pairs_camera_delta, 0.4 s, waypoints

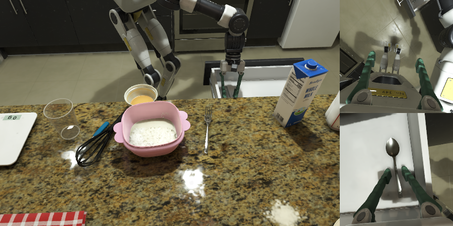R 278 -83 1140, 3 89 45, -100 4 0, 33. L 97 -706 1036, 2 69 73, -69 54 -49, 124. Camera 1564, -2 -69 -73

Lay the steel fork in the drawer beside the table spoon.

R: position x=-19 y=-56 z=-109 rotation rx=-3.4 ry=+0.9 rz=+1.6 grip=-1 | L: position x=+0 y=+0 z=+0
